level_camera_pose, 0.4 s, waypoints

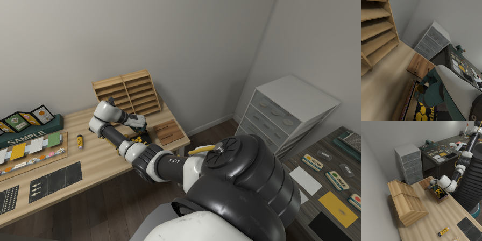R -213 631 500, 0 100 0, 92 0 38, 8, tips 16 31 124, 15 64 125, 7 45 62, -10 43 56, -22 42 51. Base. Head -55 48. Camera 710, 0 74 67, 100 0 0
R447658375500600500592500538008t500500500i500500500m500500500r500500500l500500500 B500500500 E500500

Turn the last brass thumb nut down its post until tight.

R447658375500600500579500562012t499497500i500504500
